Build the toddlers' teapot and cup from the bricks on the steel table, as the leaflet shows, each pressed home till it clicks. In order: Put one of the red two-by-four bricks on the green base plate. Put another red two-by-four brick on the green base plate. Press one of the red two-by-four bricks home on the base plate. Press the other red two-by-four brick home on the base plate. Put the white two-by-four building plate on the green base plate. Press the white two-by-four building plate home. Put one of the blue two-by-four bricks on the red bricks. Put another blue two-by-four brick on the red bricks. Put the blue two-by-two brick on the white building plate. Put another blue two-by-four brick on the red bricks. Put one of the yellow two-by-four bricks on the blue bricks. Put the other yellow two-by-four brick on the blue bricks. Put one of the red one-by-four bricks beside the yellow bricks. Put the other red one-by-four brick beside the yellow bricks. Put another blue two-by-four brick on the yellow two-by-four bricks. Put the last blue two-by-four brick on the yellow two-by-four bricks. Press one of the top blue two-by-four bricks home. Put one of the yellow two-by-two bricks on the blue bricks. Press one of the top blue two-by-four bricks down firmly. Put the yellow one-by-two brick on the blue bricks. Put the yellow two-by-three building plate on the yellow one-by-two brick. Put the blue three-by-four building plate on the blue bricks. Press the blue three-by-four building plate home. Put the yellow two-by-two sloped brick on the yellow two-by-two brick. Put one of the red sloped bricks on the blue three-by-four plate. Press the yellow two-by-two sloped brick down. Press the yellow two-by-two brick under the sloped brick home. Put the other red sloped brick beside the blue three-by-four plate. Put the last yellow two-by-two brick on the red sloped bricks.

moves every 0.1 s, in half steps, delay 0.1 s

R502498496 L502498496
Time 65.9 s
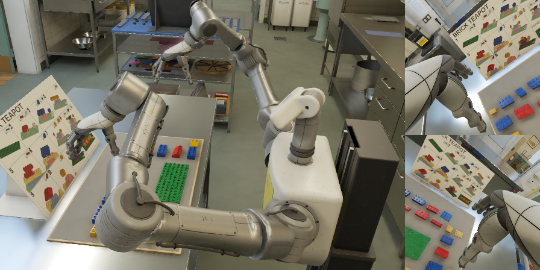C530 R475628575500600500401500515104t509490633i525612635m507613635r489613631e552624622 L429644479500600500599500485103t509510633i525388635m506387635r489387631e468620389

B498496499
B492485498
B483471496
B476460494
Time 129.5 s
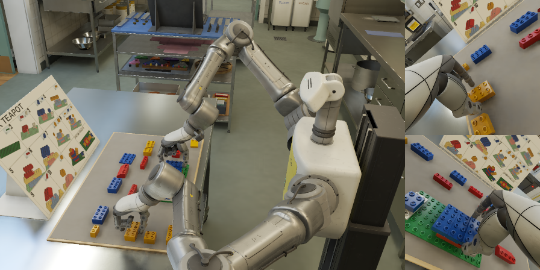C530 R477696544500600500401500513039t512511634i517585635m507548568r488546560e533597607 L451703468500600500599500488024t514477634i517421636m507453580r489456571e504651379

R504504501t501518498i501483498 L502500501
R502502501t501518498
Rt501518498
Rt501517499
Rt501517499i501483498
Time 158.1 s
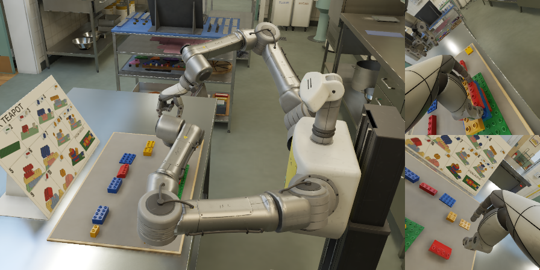C530 R471671586499600500401499514024t514522634i516579636m507547580r489543571e564605636 L483692537500600500490500401038t513486634i517412636m507452568r489454560e478653425

Lt502482498
Lt502482498
L501502498t502478497i502521497
L501506498t502471495i502528495
L501510498t503470494i503529494
L501514498t503470494i503530494
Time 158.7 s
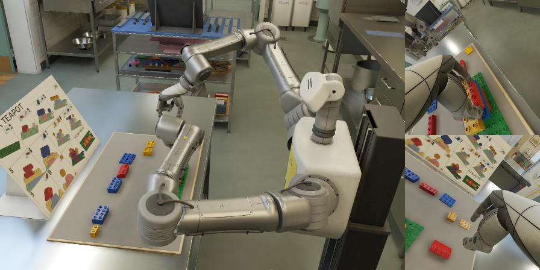C530 R471671586499600500401499514024t514522634i516579636m507547580r489543571e564605636 L483692537499600500490500401038t513486634i516413635m507452568r489454560e478653425

L501516498t503470494i503529494
Lt503471494
Lt503472495i502528495
Lt503473495i502527495
Lt503473495i502526495
Rt500498500i500502500 Lt502480497i501520497
Rt499495500i500506500 L501504498t500493500i500507500
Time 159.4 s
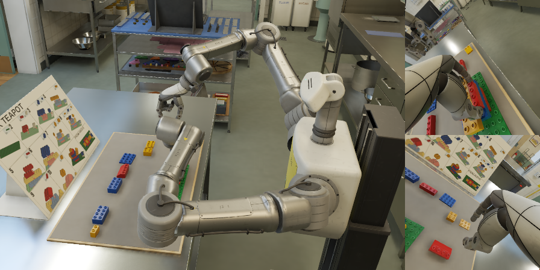C530 R471671586499600500401499514024t514522634i516579636m507547580r489543571e564605636 L483693537499600500490500401037t513486634i517413635m507452568r489454560e477654425

Rt499492500i500509500 L501498498t500500501i501500500
Rt499492500i500508500 L501498498t500501500i501500500
Li500499500
L501498498t500500499
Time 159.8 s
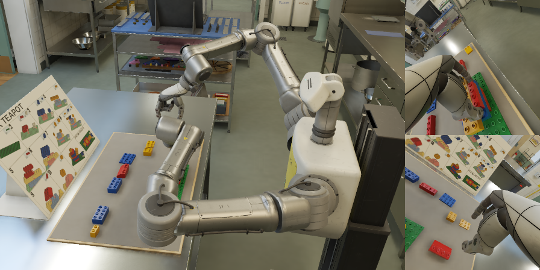C530 R471671586499600500401499514037t513514634i516588636m507547580r489543571e564605636 L483693537500600500490500401040t512488634i517411635m507452568r489454560e477653425

R499498494 L501492498t500502500i500498500
R483498471 L499468496t499504500i500496500
R464498441 L489446486t499505500
R443498415 L455456457t500503500m500501502r500501502
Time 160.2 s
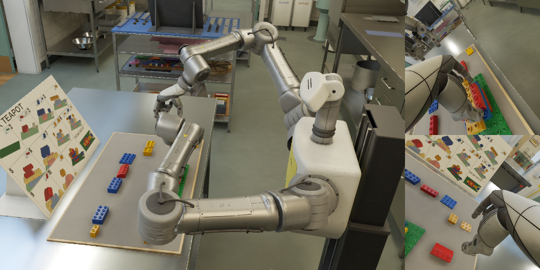C530 R468671583499600500401499514039t512513634i516589636m507547580r489543571e562604635 L483688537499600500490500401045t512491634i517407635m507452568r489454560e478652425

R429498398500500500500e399478421 L420482428t500501500m500501506r500501505
R425498388e399482411 L402498414t500499500m500500506r500503507
R425498390e402490408 L401498412m500500507r500502507
R426498394e408500405 L404498414m500500506r500501505
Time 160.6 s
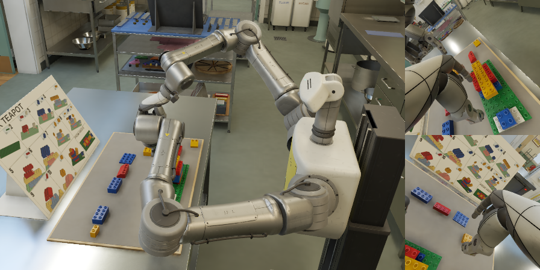C530 R454671561501600500401501514039t512513634i516589636m507547580r489543571e543600620 L466685523500600501489501401046t512492634i517406635m507452574r489456567e481650415

R426502394e411510402 L402496414m500501505r500500503
R426514394499500502500e415522399 L402500414498502500500m500500503
R429530398e419532400 L400498415r500500501
R435554408e425544407 L402502416
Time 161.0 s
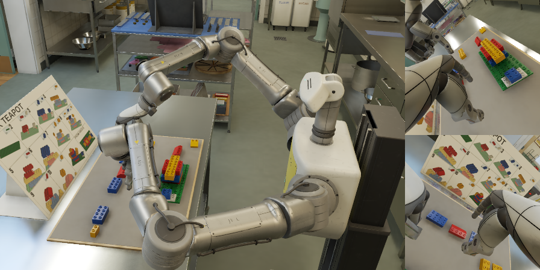C530 R438673539501600500401501514039t512513634i516589636m507547580r489543571e525601599 L445685504500600501488501401046t512492634i517406635m507453580r489457571e484652407

R447574424 L405508420
R465582449499500502500 L423530434
R481578474 L443548452
R494560493 L469550474496500501500
